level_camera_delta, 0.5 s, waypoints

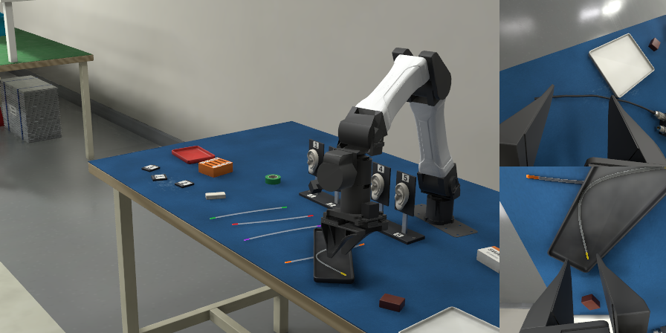R 171 648 1399, -2 99 -15, 78 11 62, 37. L 506 574 967, -72 67 16, 8 -15 99, 75. Camera 699, 0 32 95, 100 1 0

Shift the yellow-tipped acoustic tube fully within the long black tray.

R518413515481484516523
